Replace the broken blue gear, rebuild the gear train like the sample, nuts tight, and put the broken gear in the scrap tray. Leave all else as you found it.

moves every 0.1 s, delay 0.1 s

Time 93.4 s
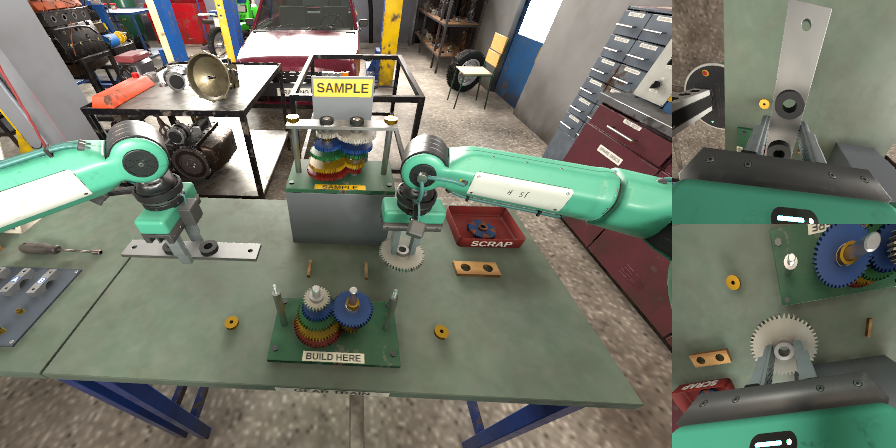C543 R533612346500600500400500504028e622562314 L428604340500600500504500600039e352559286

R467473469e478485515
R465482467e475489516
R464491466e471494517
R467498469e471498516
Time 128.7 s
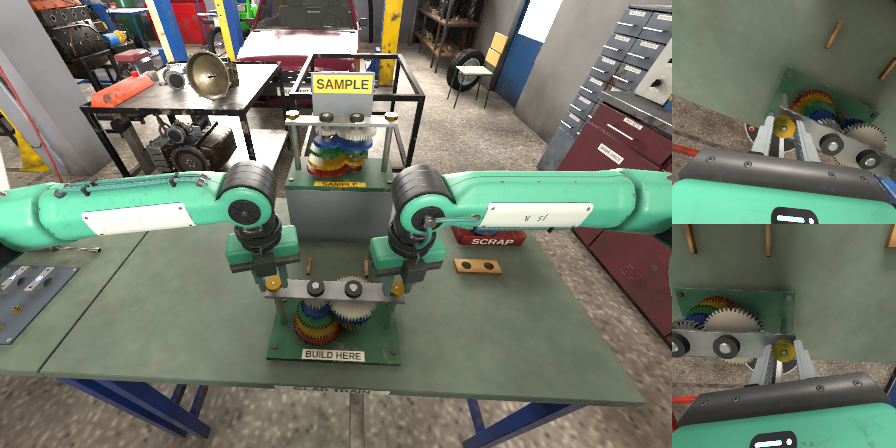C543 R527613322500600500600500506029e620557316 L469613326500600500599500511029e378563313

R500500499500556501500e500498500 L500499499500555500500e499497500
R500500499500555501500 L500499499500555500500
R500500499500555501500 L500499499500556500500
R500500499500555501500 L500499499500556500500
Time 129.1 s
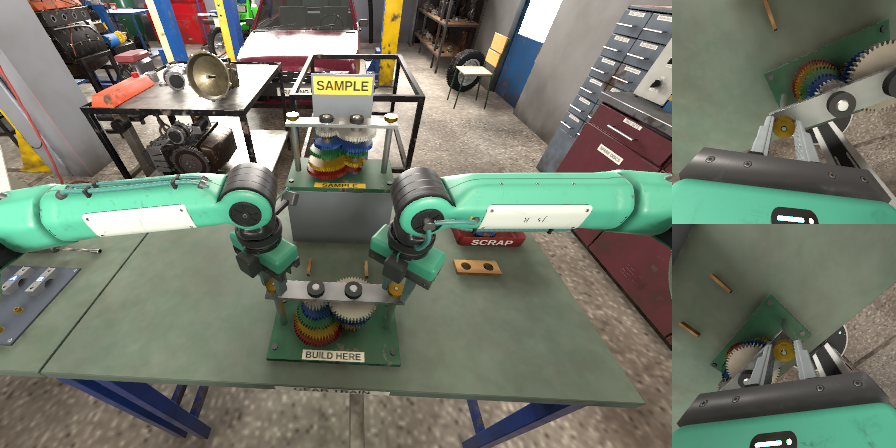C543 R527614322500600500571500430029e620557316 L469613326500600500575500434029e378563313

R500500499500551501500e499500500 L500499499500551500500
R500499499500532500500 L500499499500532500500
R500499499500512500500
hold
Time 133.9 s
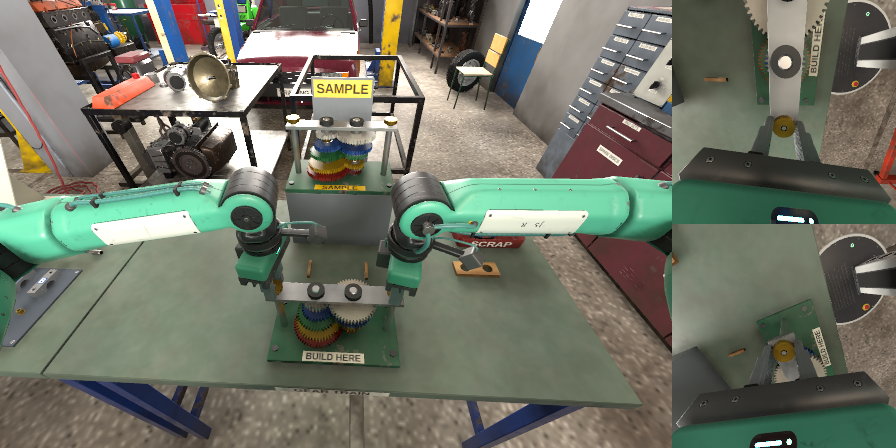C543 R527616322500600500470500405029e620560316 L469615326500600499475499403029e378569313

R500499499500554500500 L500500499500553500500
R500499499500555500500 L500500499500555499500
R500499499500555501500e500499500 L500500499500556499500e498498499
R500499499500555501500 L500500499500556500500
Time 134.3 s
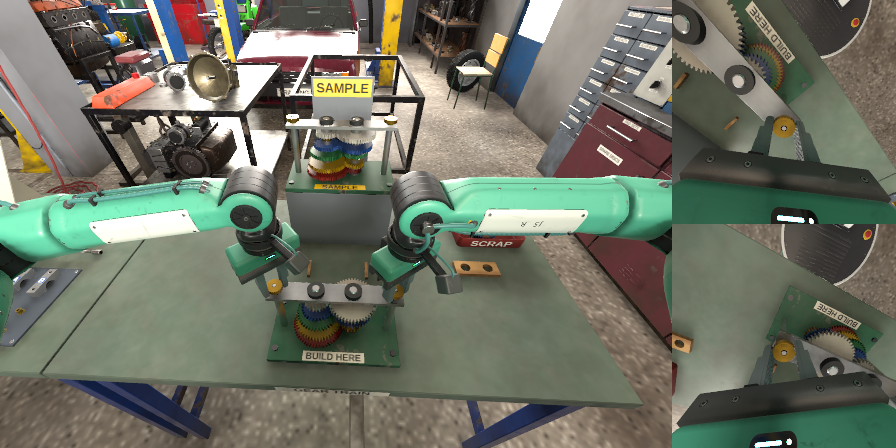C543 R527615322500600500411500455029e620560316 L469615326500600499413500450029e378568313

R500499499500556501500 L500500499500555500500
R500499499500556501500 L500500499500555500500
R500499499500555501500e499500500 L500500499500555500500
R500499499500555501500 L500500499500555500500
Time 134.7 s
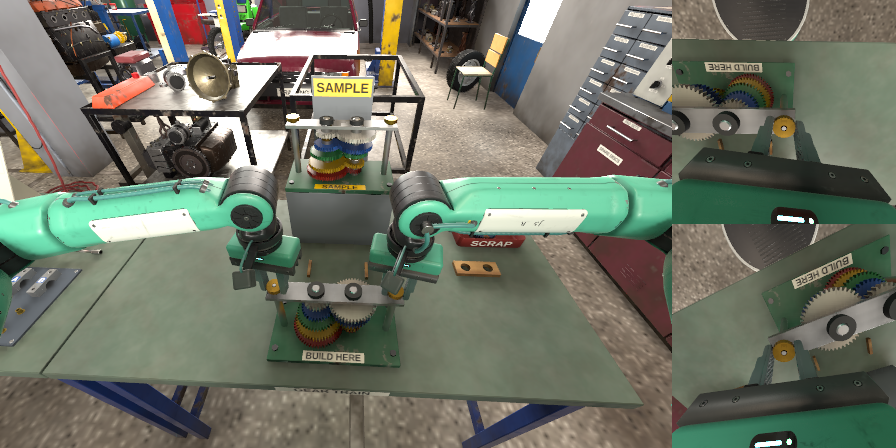C543 R527615322501600500407501536029e619560316 L469615326500600500405500531029e378567313

R500499499500555501500 L500500499500555500500e499498500
R500499499501555501500 L500500499500556500500
R500499499501555501500e502499499 L500500499500555500500
R500499499501556501500 L499500499500555500500
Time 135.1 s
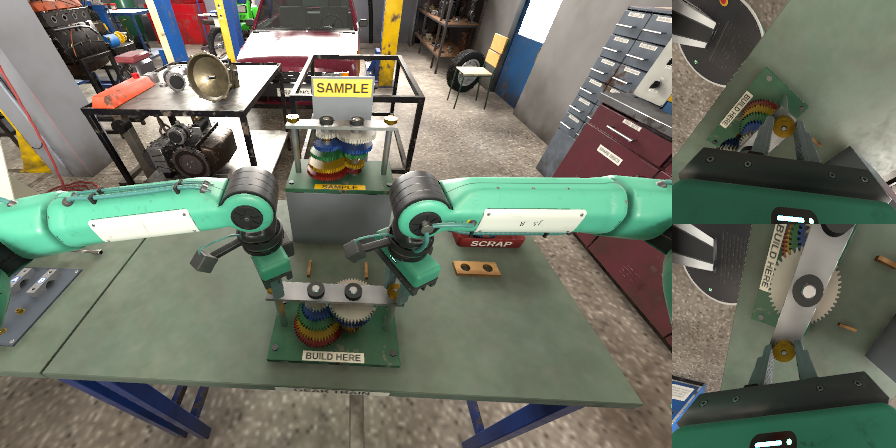C543 R527615322501600499464501593029e619560316 L469615326500600500459500591029e378567313

R500499499501556501500 L499500499500555500500
R500499499501555501500e501499501 L499500499500556500500e500498500
R500499499500555500500 L499500499500556500500
R500499499500555500500 L499500500500555500500
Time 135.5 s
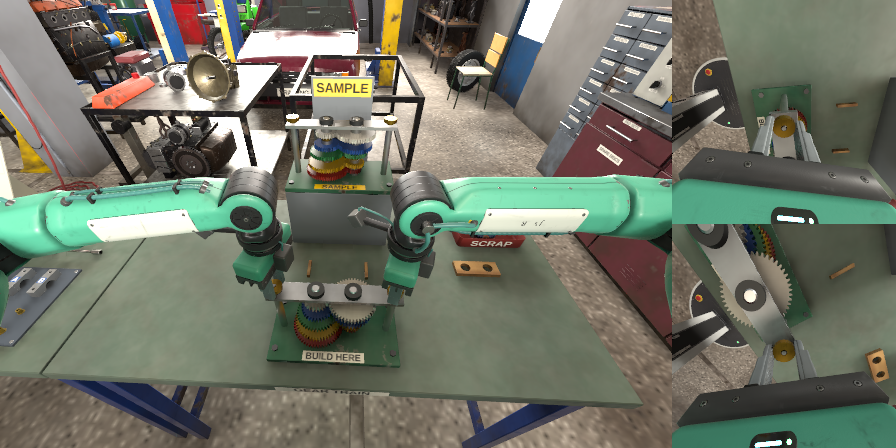C543 R527615322500600499545501589029e620559316 L469615326500600500540500591029e378566313

R500499499500555500500 L499500500500555500500
R500499499500556500500e500500501 L500500500500555500500e499497500
R500499499500556501500 L500500500500555500500
R500500499500555501500e500499500 L500500500500555500500
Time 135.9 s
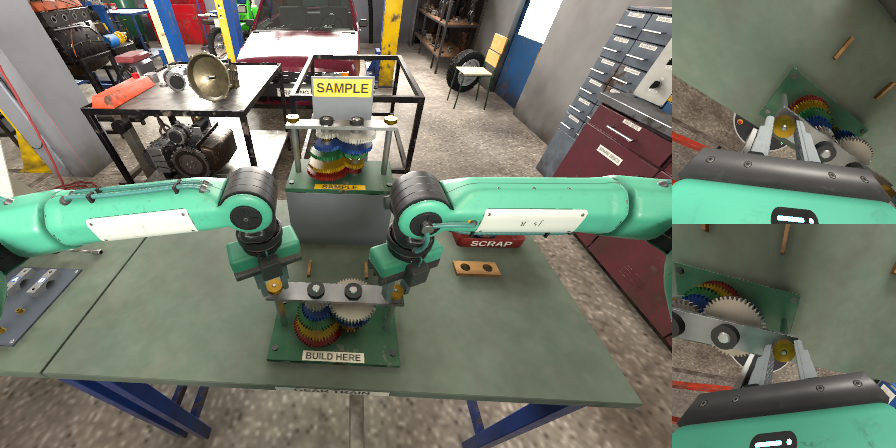C543 R527615322500600500596500526029e620560316 L469615326500600500595500532029e378566313

R500500499500555501500 L500500500500555500500
R500500499500555501500 L500500500500556500500
R500500499500555501500e500499499 L500500500500556500500
R500500499500556501500 L500500500500555500500e499500500
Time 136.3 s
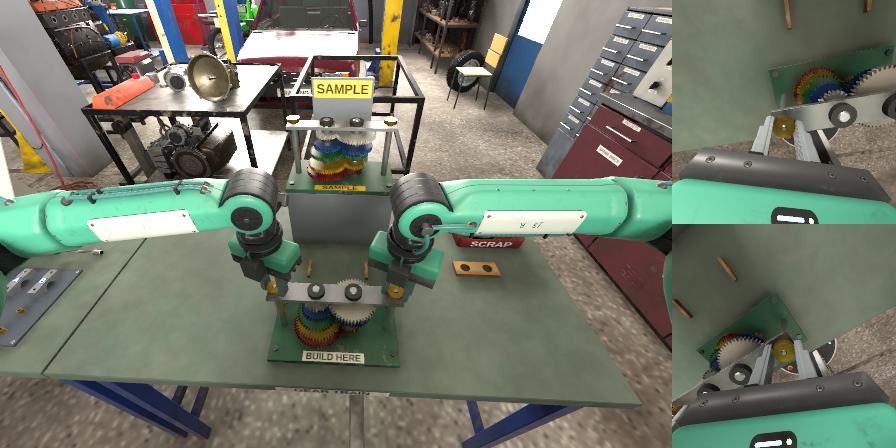C543 R527616322500600500585500447029e620560316 L469615326500600499587500451029e378566313

R500500499500556501500 L500500500500555500500
R500500499500551501500 L500500500500551500500
R500499499500532501500 L500500500500532500500
L500500500500512500500
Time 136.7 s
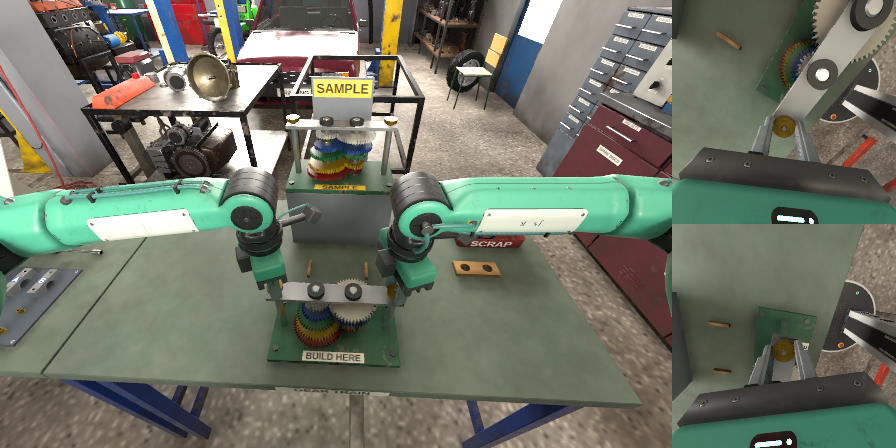C543 R527616322500600499524499403029e620559316 L469615326500600500529500404029e378565313

R500499499501502500500
hold
hold
R500499499500500500511 L500500500500499500511
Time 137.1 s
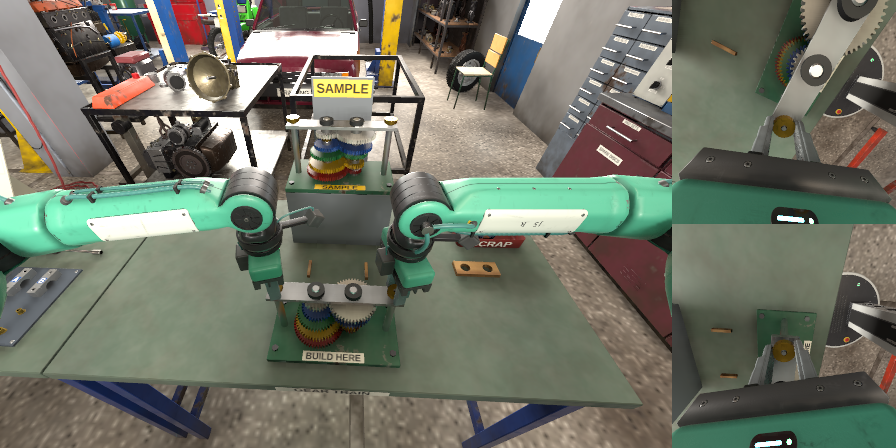C543 R527616322500600500519500402029e620559316 L469615326500600500524500403029e378565313

hold
hold
hold
R500499499501497500500 L500499498501496500500
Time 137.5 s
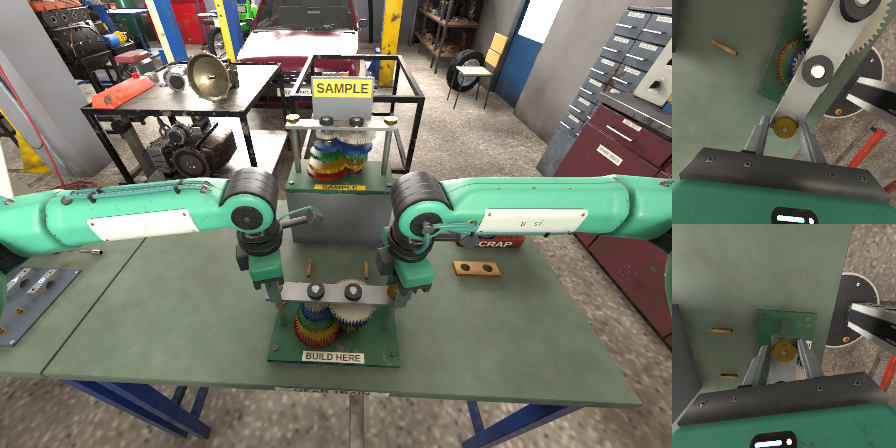C543 R527616322500600499519499402040e620559316 L469615326500600499525500403040e378566313

R500500499501481500500 L500499498501477500500e499497500
R500500499500465500500 L500499499500456500500
R500499499500457500500 L500499499500447499500
R500499499500456500500 L500499499500445499500
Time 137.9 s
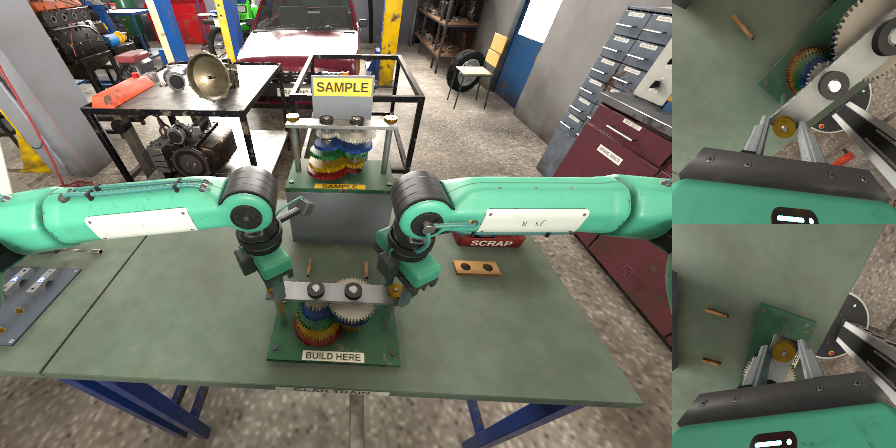C543 R527615322500600500552500415040e620559316 L469615326500600500564500423040e378564313

R499499499500456499500e499499501 L500499499500445500500
R499499499500456499500 L500499499500445500500
R500499499500456500500 L500500499500445500500
R500500499500456500500e501500500 L500500499500445500500e500500500
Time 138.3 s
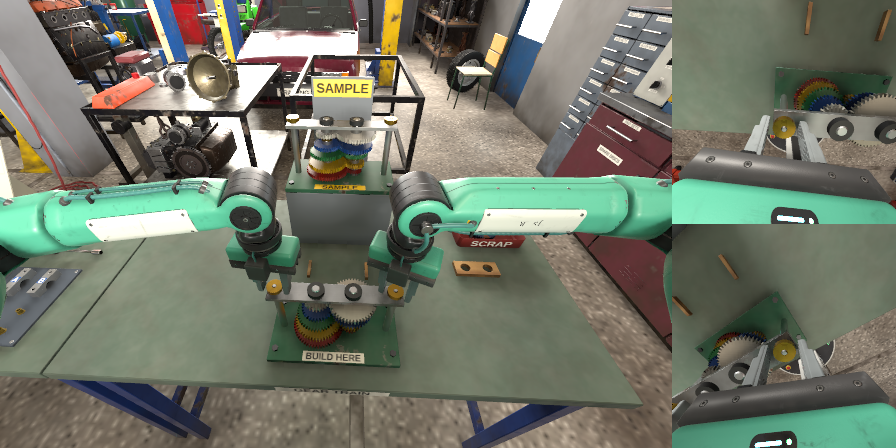C543 R527616322500600499594499466040e619560316 L469615326500600500600500495040e377566312

R500499499501456500500 L500499499500445500500
R500499499501456500500 L500499498500445500500
R500500499500456500500 L500500498500445500500
R500499499500456500500 L500499499500445500500e501499501
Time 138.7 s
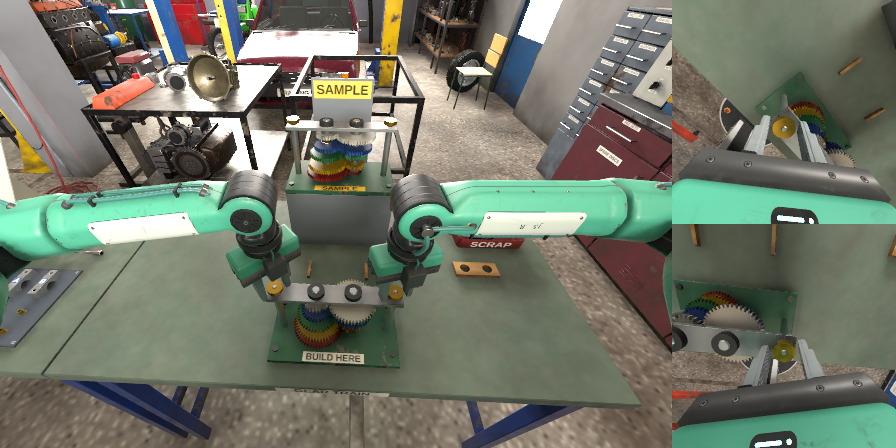C543 R527616322500600500595500531040e620561316 L469616326500600500571500571040e377567312

R500499499500455500500e500499501 L500499500500445500500
R500499499500455499500 L500499499500445500500
R500499499501456499500 L500499498500445500500
R500500498500456500500 L500500498499445500500
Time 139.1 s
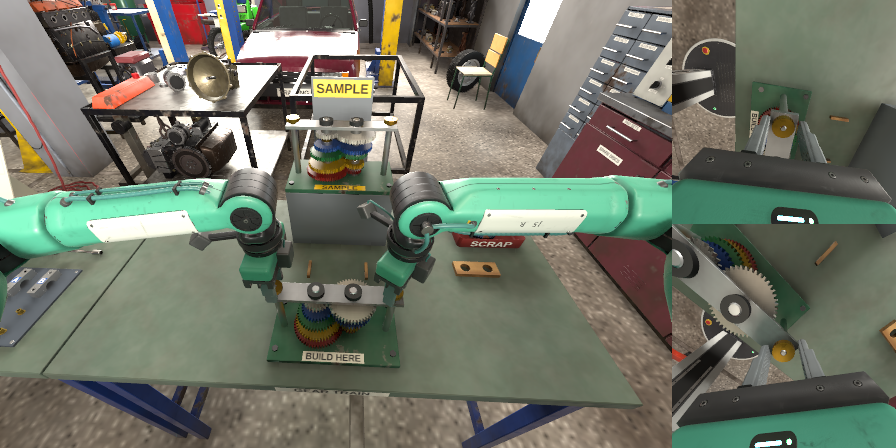C543 R527616322500600500555500584040e620560316 L469615326500600500495500600040e377566313

R500499499500456500500e501500500 L500499499500445500500
R500499499500456500500 L500499500500445500500
R500499499500456500500 L500499499500445500500
R500500499500459500500 L500499499500448500500
